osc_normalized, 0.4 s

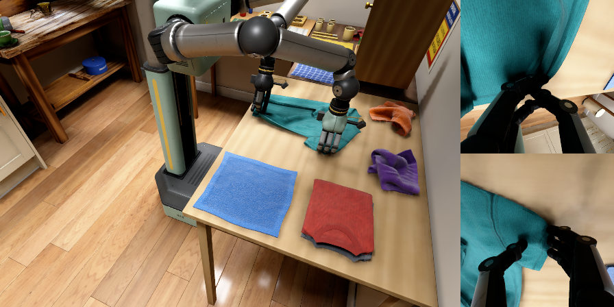R 644 -171 824, -1 0 -100, 9 -100 0, 32, tips 0 -26 145, 23 24 147, 0 24 147, -23 24 146. L 352 -74 831, -1 -35 -94, 8 -94 34, 0, tips 0 -4 140, 23 9 141, 0 -13 150, -23 8 141. Base. Camera 614 -1000 1508, -27 66 -70, 92 39 1

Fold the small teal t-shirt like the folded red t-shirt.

[0.003, 0.001, -0.022, 0.000, 0.000, 0.000, 0.49, 0.000, 0.000, 0.000, 0.000, 0.000, 0.000, 0.000, 0.000, 0.000, 0.000, 0.000, 0.000, 0.000, 0.000, 0.000, 0.000, 0.000, 0.000, 1.00, 0.000, 0.000, 0.000, 0.000, 0.000, 0.000, 0.000, 0.000, 0.000, 0.000, 0.000, 0.000, 0.000, 0.000, 0.000]
